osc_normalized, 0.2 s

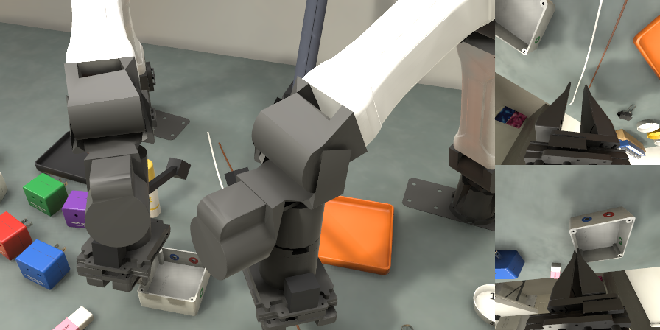R 381 -72 30, 24 5 -97, -20 98 0, 1. L 360 91 49, 10 2 -99, -63 77 -5, 24. Camera 696 216 563, -69 -31 -65, -40 91 -1

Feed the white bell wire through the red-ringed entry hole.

[0.003, 0.001, -0.001, 0.001, -0.003, 0.024, 1.00, -0.013, 0.041, -0.026, 0.104, 0.023, -0.074, 0.36]
